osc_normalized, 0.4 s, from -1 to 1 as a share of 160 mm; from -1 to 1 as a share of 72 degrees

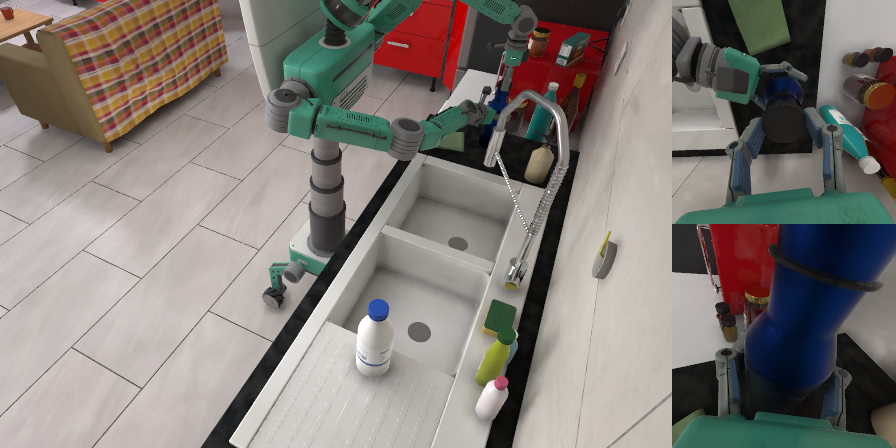R 558 335 196, 43 84 -32, 89 -46 1, 69. L 552 319 321, 0 0 -100, -18 98 0, 49. Base. Camera 711 -1262 1109, -33 62 -71, 89 46 0

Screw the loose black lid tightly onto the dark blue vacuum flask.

[0.000, 0.000, 0.000, 0.000, 0.000, 0.000, -0.03, -0.003, 0.001, -0.056, 0.005, 0.004, 0.000, 0.33, 0.000, 0.000, 0.000]
